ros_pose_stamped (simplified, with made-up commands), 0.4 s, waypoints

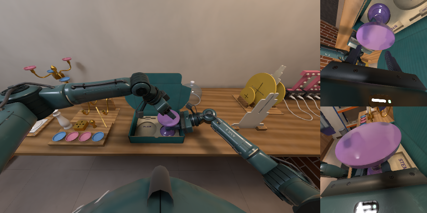R 474 -41 69, 3 93 -37, 100 -4 0, 32. L 475 -40 173, 26 -51 -82, 89 45 0, 68. Base. Head 0 41. Camera 113 0 520, 75 0 -66, 0 -100 0
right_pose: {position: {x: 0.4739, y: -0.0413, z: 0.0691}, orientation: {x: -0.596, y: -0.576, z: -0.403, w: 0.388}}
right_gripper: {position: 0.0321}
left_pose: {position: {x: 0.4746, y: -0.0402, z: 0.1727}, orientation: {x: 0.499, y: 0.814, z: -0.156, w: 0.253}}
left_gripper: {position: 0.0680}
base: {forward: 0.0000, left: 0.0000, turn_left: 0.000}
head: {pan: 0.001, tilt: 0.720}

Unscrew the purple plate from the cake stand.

right_pose: {position: {x: 0.4738, y: -0.0416, z: 0.0693}, orientation: {x: -0.596, y: -0.576, z: -0.404, w: 0.387}}
right_gripper: {position: 0.0002}
left_pose: {position: {x: 0.4869, y: -0.0638, z: 0.1787}, orientation: {x: 0.490, y: 0.837, z: -0.123, w: 0.211}}
left_gripper: {position: 0.0100}
base: {forward: 0.0000, left: -0.0002, turn_left: 0.000}
